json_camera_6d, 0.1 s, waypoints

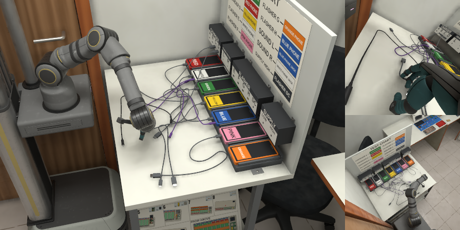R -102 71 1361, -18 70 70, 38 -60 70, 34, tips 14 19 90, 18 79 105, 4 53 89. Base. Camera 1760, -1 -76 -65
{"arm": {"position": [-0.102, 0.071, 1.361], "rotation": [-0.909, -0.388, 0.154, 0.377, -0.605, 0.701], "gripper": 0.034, "thumb": [0.014, 0.019, 0.090], "index": [0.018, 0.079, 0.105], "middle": [0.004, 0.053, 0.089]}, "base": [0.000, 0.000, 0.000]}

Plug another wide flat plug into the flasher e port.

{"arm": {"position": [-0.096, 0.037, 1.347], "rotation": [-0.908, -0.387, 0.159, 0.380, -0.604, 0.701], "gripper": 0.040, "thumb": [0.015, 0.019, 0.091], "index": [0.018, 0.079, 0.105], "middle": [0.003, 0.065, 0.094]}, "base": [0.000, 0.000, 0.000]}
